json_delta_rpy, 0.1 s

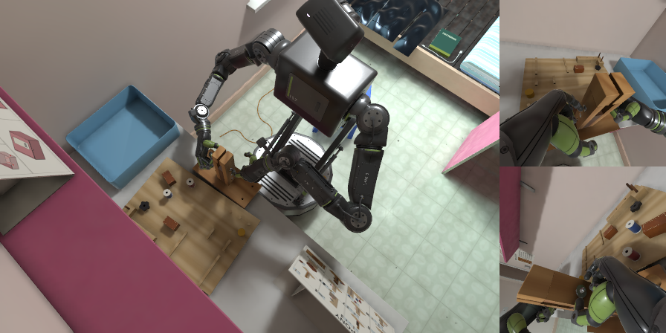R 428 -123 153, -4 100 3, 96 5 -27, 23, tips 16 20 107, 17 72 108, 6 44 72, -10 40 63, -22 40 57. L 380 -52 173, -11 -72 -68, -97 -8 24, 42, tips 15 -7 124, 15 -86 125, 6 -43 74, -10 -40 66, -22 -39 60. Base. Camera 681 259 1261, -27 -24 -93, -67 74 1

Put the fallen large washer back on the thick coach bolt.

{"right": {"grip": 0.23}, "left": {"position": {"x": -0.3, "y": 1.7, "z": -1.0}, "rotation": {"roll": 0.2, "pitch": -0.9, "yaw": 0.0}}}
